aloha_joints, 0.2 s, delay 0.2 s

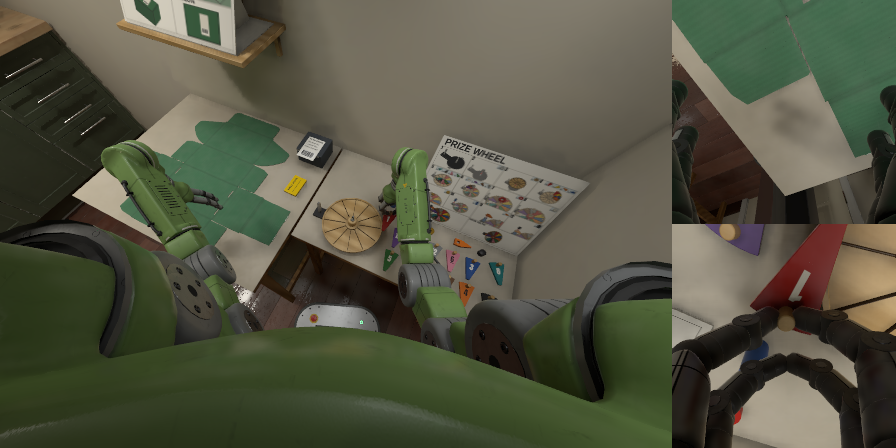R joints -5 -1 36 73 129 134 38, 515 -164 72, 4 -2 -100, -12 99 -3, 6, tips 19 -9 146, 18 13 146, -18 7 144, -18 -4 144. L joints 42 -12 70 52 125 142 -148, 399 485 146, 0 0 -100, 64 -77 0, 126, tips 18 74 147, 18 -74 147, -18 -74 147, -18 74 147. Torso joints 724. Base. Camera 95 6 789, 43 3 -90, 8 -100 0
[0.736, -0.203, 1.221, 0.902, 2.176, 2.477, -2.576, 1.00, 0.018, 0.074, 0.147, 0.018, -0.074, 0.147, -0.018, -0.074, 0.147, -0.018, 0.074, 0.147, -0.091, -0.016, 0.621, 1.278, 2.250, 2.335, 0.665, 0.05, 0.019, -0.009, 0.146, 0.018, 0.013, 0.146, -0.018, 0.007, 0.144, -0.018, -0.004, 0.144, 0.724, 0.000, 0.000, 0.000]

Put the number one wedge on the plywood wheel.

[0.737, -0.203, 1.222, 0.902, 2.176, 2.478, -2.577, 1.00, 0.018, 0.074, 0.147, 0.018, -0.074, 0.147, -0.018, -0.074, 0.147, -0.018, 0.074, 0.147, -0.259, 0.236, 0.484, 1.117, 2.305, 2.215, 0.880, 0.00, 0.019, 0.000, 0.141, 0.018, -0.003, 0.139, -0.018, -0.003, 0.139, -0.018, 0.006, 0.139, 0.724, 0.000, 0.000, 0.000]
